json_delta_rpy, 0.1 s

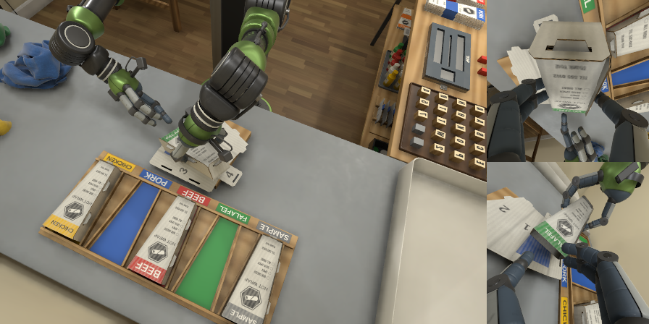R 519 191 125, 13 95 -29, 62 15 77, 44, tips 0 -62 145, 12 0 140, -12 0 141. L 518 332 132, -5 -19 -98, 97 -25 -1, 61, tips 0 42 145, 12 -36 146, -12 -36 147. Base. Camera 722 564 676, -40 -21 -89, -59 80 7

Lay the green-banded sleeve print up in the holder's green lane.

{"left": {"position": {"x": 4.7, "y": 0.7, "z": 6.6}, "rotation": {"roll": 6.5, "pitch": -0.6, "yaw": -3.4}, "grip": 0.36}}
